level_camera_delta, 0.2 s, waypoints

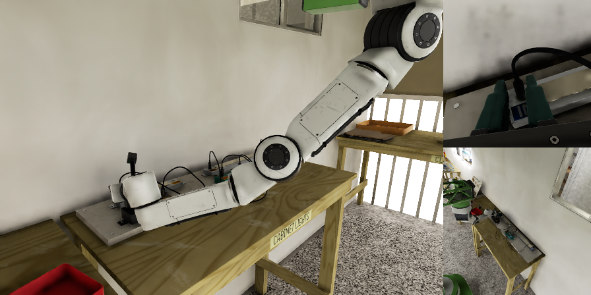R -309 356 798, -52 38 76, 82 0 57, 24. Base. Camera 416, 0 26 97, 100 0 0

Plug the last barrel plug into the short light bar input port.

R508496491498500498500 B500500500
